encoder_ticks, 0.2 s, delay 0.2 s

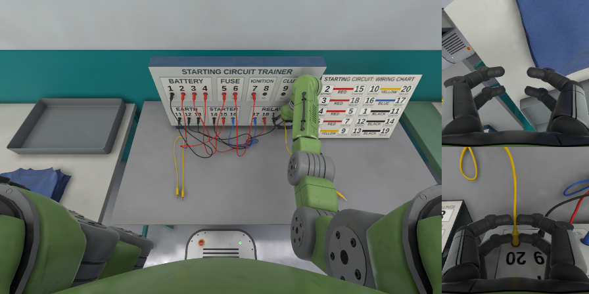R joints 11 15 47 38 39 -115 -63, 613 -296 903, 10 0 -100, 0 100 0, 6, tips 18 -12 129, 18 9 129, -18 12 130, -18 -12 130. L joints 72 1 76 29 133 136 -58, 248 643 977, 7 -3 -100, 44 90 0, 33, tips 18 25 131, 18 -24 131, -18 -24 131, -18 24 131. Torso joints 762. Base. Head 0 60. Camera 100 1 1592, 50 0 -87, 0 -100 0
2174,2223,2578,2477,2496,736,1333,6,18,-12,129,18,9,129,-18,12,130,-18,-12,130,2864,2057,2917,2379,3566,3595,1389,33,18,25,131,18,-24,131,-18,-24,131,-18,24,131,762,0,0,2048,2049,2731

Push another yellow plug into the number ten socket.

2191,1994,2787,2587,2570,595,1482,17,19,-17,130,18,17,131,-18,17,131,-18,-17,131,2867,2055,2917,2381,3568,3593,1388,33,18,25,131,18,-24,131,-18,-25,131,-18,24,131,763,0,0,2048,2049,2730
